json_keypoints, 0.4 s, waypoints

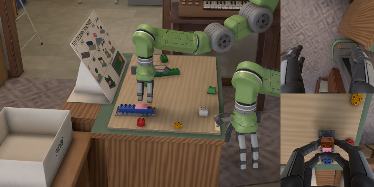R 598 -79 77, 0 0 -100, 24 97 0, 25, tips 18 -19 146, 18 21 146, -18 5 141, -18 -5 141. L 370 342 99, 0 0 -100, 0 -100 0, 126, tips 18 74 147, 18 -74 147, -18 -74 147, -18 74 147. Base. Camera 807 1366 891, -11 -87 -48, -99 14 -2
{"right": {"points": [597.9, -78.8, 197.0, 593.0, -100.6, 77.0, 603.8, -57.3, 77.0], "thumb": [18.5, -19.4, 146.1], "index": [18.4, 21.3, 146.4], "middle": [-18.4, 4.7, 140.7], "ring": [-18.4, -5.1, 140.7]}, "left": {"points": [369.9, 342.1, 218.6, 369.7, 269.2, 98.5, 369.9, 415.3, 98.7], "thumb": [18.4, 74.0, 146.6], "index": [18.4, -74.1, 146.5], "middle": [-18.4, -74.1, 146.5], "ring": [-18.4, 74.1, 146.5]}, "base": [0.0, 0.0, 0.000]}

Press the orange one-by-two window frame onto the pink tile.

{"right": {"points": [597.6, -81.4, 191.2, 594.6, -96.1, 71.2, 601.8, -67.1, 71.2], "thumb": [18.5, 11.2, 130.3], "index": [18.4, -21.8, 121.5], "middle": [-18.4, -19.0, 126.0], "ring": [-18.4, 18.7, 126.0]}, "left": {"points": [370.3, 342.3, 218.4, 370.0, 269.4, 98.3, 370.2, 415.5, 98.5]}}
